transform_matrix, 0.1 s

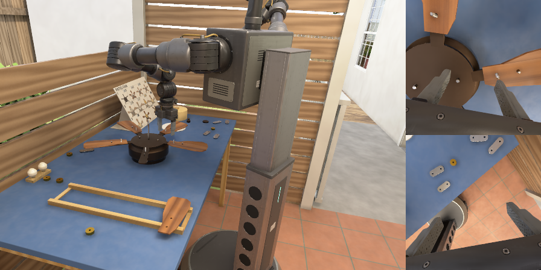R 383 -448 1075, 0 0 -100, 0 -100 0, 110. L 409 111 915, 1 0 -100, -100 -7 -1, 76. Base. Camera -540 973 1436, 59 -71 -39, -75 -65 6
right matrix: 1.000 0.000 0.000 0.383 0.000 -1.000 0.001 -0.448 0.000 -0.001 -1.000 1.075; gripper: 0.110
left matrix: 0.069 -0.998 0.008 0.409 -0.998 -0.069 -0.003 0.111 0.003 -0.008 -1.000 0.915; gripper: 0.076
base: 0.000 0.000 0.000

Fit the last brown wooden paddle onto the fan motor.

right matrix: 1.000 0.000 0.000 0.383 0.000 -1.000 0.000 -0.449 0.000 0.000 -1.000 1.075
left matrix: 0.025 -1.000 -0.004 0.363 -1.000 -0.025 0.002 0.158 -0.002 0.003 -1.000 0.912
base: 0.000 0.000 -0.001
